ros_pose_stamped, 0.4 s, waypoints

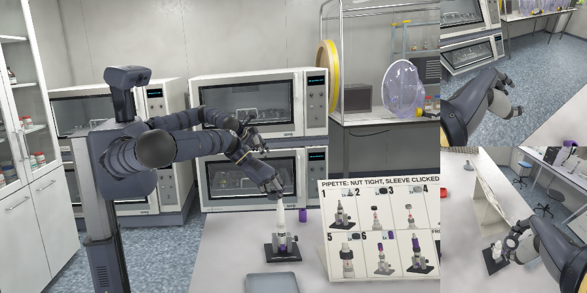R 546 -279 1141, 30 23 -93, 61 -79 0, 32, tips 15 22 124, 24 69 125, 5 69 125, -10 43 56, -22 42 51. L 611 169 1142, 53 -22 -82, -38 -92 0, 32, tips 15 -14 125, 15 -79 126, 6 -44 74, -9 -41 66, -21 -39 59. Base. Camera 358 -1232 1554, 3 97 -25, 100 -6 -8
right_pose: {position: {x: 0.5465, y: -0.2787, z: 1.1410}, orientation: {x: -0.928, y: -0.320, z: -0.181, w: 0.060}}
right_gripper: {position: 0.0320}
right_thumb: {thumb_x: 0.0148, thumb_y: 0.0220, thumb_z: 0.1240}
right_index: {index_x: 0.0240, index_y: 0.0687, index_z: 0.1255}
right_middle: {middle_x: 0.0054, middle_y: 0.0692, middle_z: 0.1249}
right_ring: {ring_x: -0.0100, ring_y: 0.0427, ring_z: 0.0557}
right_little: {little_x: -0.0218, little_y: 0.0419, little_z: 0.0509}
left_pose: {position: {x: 0.6106, y: 0.1686, z: 1.1423}, orientation: {x: 0.935, y: -0.186, z: 0.296, w: 0.059}}
left_gripper: {position: 0.0322}
left_thumb: {thumb_x: 0.0150, thumb_y: -0.0142, thumb_z: 0.1245}
left_index: {index_x: 0.0153, index_y: -0.0793, index_z: 0.1259}
left_middle: {middle_x: 0.0064, middle_y: -0.0436, middle_z: 0.0740}
left_ring: {ring_x: -0.0095, ring_y: -0.0406, ring_z: 0.0662}
left_little: {little_x: -0.0215, little_y: -0.0394, little_z: 0.0591}
base: {forward: 0.0000, left: 0.0000, turn_left: 0.000}

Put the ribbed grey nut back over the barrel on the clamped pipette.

right_pose: {position: {x: 0.5674, y: -0.2623, z: 1.1325}, orientation: {x: -0.930, y: -0.315, z: -0.181, w: 0.060}}
right_gripper: {position: 0.0179}
right_thumb: {thumb_x: 0.0170, thumb_y: 0.0414, thumb_z: 0.1192}
right_index: {index_x: 0.0223, index_y: 0.0584, index_z: 0.1230}
right_middle: {middle_x: 0.0059, middle_y: 0.0607, middle_z: 0.1220}
right_ring: {ring_x: -0.0101, ring_y: 0.0430, ring_z: 0.0555}
right_little: {little_x: -0.0214, little_y: 0.0419, little_z: 0.0508}
left_pose: {position: {x: 0.6107, y: 0.1681, z: 1.1420}, orientation: {x: 0.935, y: -0.186, z: 0.296, w: 0.059}}
left_gripper: {position: 0.0324}
left_thumb: {thumb_x: 0.0154, thumb_y: -0.0142, thumb_z: 0.1248}
left_index: {index_x: 0.0154, index_y: -0.0795, index_z: 0.1259}
left_middle: {middle_x: 0.0064, middle_y: -0.0436, middle_z: 0.0741}
left_ring: {ring_x: -0.0095, ring_y: -0.0405, ring_z: 0.0654}
left_little: {little_x: -0.0213, little_y: -0.0397, little_z: 0.0585}
base: {forward: 0.0001, left: 0.0000, turn_left: 0.000}
